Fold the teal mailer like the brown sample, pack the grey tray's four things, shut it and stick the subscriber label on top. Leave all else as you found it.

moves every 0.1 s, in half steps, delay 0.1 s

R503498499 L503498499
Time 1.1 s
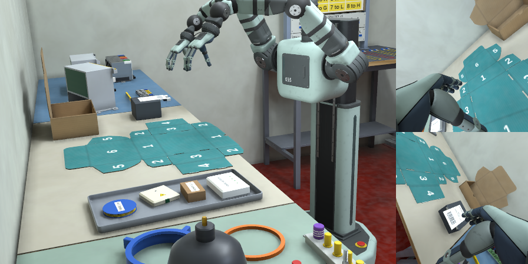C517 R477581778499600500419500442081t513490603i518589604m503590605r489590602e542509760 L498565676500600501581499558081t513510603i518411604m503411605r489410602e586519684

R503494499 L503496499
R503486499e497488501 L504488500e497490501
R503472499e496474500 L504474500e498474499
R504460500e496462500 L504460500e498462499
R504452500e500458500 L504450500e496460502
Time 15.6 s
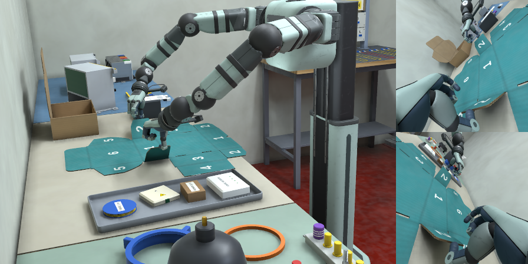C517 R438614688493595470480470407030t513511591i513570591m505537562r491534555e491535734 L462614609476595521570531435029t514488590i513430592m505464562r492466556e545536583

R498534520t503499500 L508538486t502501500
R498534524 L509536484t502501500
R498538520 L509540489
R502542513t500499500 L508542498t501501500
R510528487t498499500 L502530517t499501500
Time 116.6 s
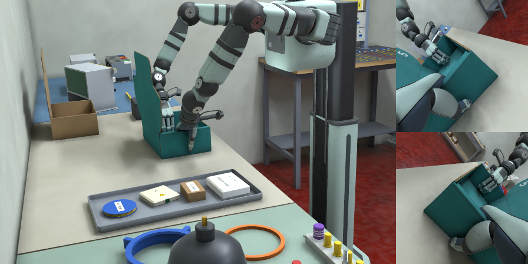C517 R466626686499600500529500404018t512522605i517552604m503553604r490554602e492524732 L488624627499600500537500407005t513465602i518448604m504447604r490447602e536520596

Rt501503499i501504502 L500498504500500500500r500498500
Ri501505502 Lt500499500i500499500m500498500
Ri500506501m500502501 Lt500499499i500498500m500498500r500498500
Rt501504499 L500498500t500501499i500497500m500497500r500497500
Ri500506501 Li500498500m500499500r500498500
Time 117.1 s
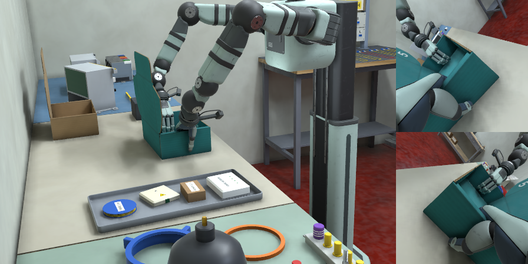C517 R466626686500600499529500404019t512522605i518553605m503554605r490555602e492524733 L488624627500600500537500407010t513469603i518447604m504446604r489445602e536520596

Rm501503501 Li500499500
Rt501505499 Li500501500m500502500
Ri500506501 L501500503
L500500504
L500500507i500501500
Rt501505498i500506501 L500498507500498500500
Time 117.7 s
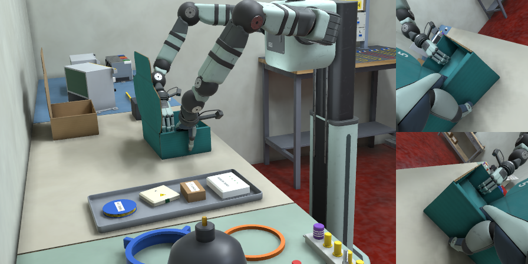C517 R466626686499600500529500404019t513523605i518554605m504555605r490555602e492524732 L488623628499600500537500407012t513471602i518446604m504446604r489443602e536520597

Lt501498500
Rt501506498
Ri500506502 Lt501498500i500497501m500497502
Rm499502502 Lt500505502i500500501m500501502r500503500
Rt500506499 Li500502501m500503501r500505500
Lt500504501i500504500m500505500
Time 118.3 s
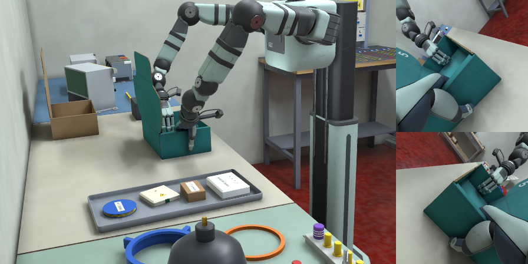C517 R466626686499600500529500404019t513523604i518554605m504555605r490555602e492524732 L488623629499600500538500407017t512475604i518445605m504445606r489444602e536519597

Rt500507499i500507501 L500500500i500505500m500506500r500505500
Li500505500m500505500r500505500
Rt501507499m500501501 Li500505500m500505500r500505500
Ri501506501 Li500505500m500505500r500505500
Li500506500m500505500r500505500
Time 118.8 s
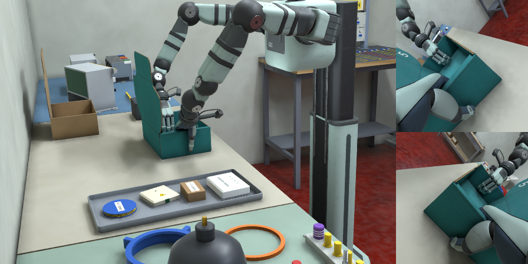C517 R467626686500600500529500404019t512523605i517556606m503555606r490555602e492524733 L487623629499600500538500407012t512477604i518452605m504453606r489452602e536519597

Li500505500m500500499r500505500
Lt501493499i499503499m500502499r500506500
Ri500504501 Lt502482494i499508495m500504497r501503499
Lt504470487i499514491m500508495r501506497
Lt504466482i499518489m500510494r502508496
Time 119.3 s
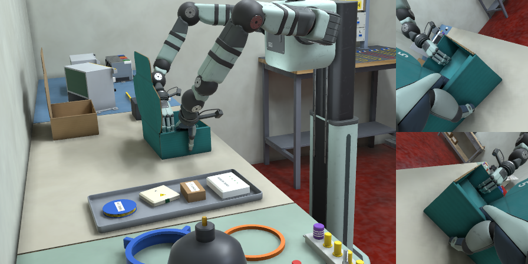C517 R466626686500600499529500404019t512524605i518556606m504555606r490555602e492524732 L487623629499600500537500407004t513473604i517456604m504455605r489455603e536519597

Lt504468484r501508496
Rm499501500 Lt505468483i501519490m501510495
Ri501503500
Rt501507498 Lm503510495
Li499518490
Ri500502501
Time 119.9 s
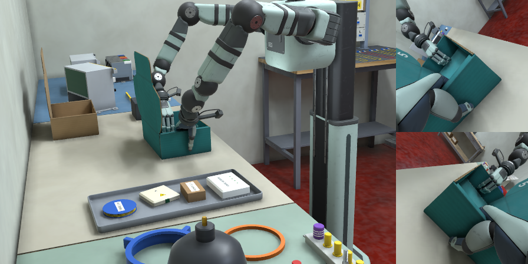C517 R466626686500600500529500404019t513524605i518556605m503555605r490555602e492524732 L488623629499600500537500407003t512472603i517457604m503456604r488456602e536519597

Rt501508499m500500501 L501508498t503472487i499515493m500509496r502507497
Ri500501501 L501518498t502476490i499512495m499508497r502506497
L503528499t502479491i499511495m499506497r502506498
Rm501500500 L503540499t501480492i498510495r501505498
Ri500501500 L504540498t502481493i497509496m501505498r501503499
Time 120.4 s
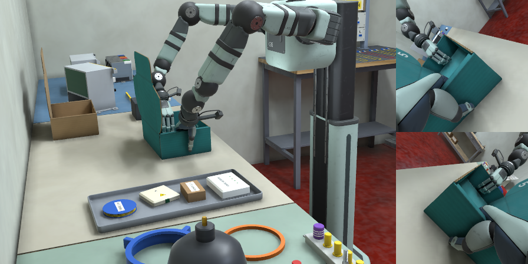C517 R466626686499600500529500404019t513524605i518556606m503555606r490555602e492524732 L487624629498600500537501407004t513473604i520458605m503456605r489456602e535521597

Rt501507498i499500500 L504528498t502482495i497507497m501504499
Lt501491498i500503499m500502500r500501500
Ri500499500 Lt500499500i501500500m499500500r499500500
Lt500500499i501499500m500499499r500499500
Rt502507498 L506524497t500500499i501499500m500499499r500499500
